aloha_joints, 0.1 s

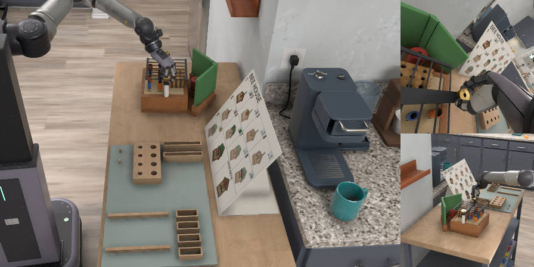R joints 105 23 -85 110 76 -39 8, 83 -605 978, 1 0 -100, -73 -69 -1, 19, tips 13 23 104, 21 54 106, 6 56 105, -8 36 47. Torso joints 795. Base. Camera -1289 -403 1897, 74 -19 -65, -19 -98 6
[1.830, 0.403, -1.480, 1.927, 1.332, -0.673, 0.136, 0.24, 0.013, 0.023, 0.104, 0.021, 0.054, 0.106, 0.006, 0.056, 0.105, -0.008, 0.036, 0.047, 0.795, 0.000, 0.000, 0.000]

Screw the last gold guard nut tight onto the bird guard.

[1.603, 0.451, -1.524, 1.718, 1.081, -1.049, 0.869, 0.06, 0.015, 0.040, 0.099, 0.018, 0.045, 0.103, 0.004, 0.047, 0.102, -0.008, 0.036, 0.047, 0.796, 0.000, 0.000, 0.000]
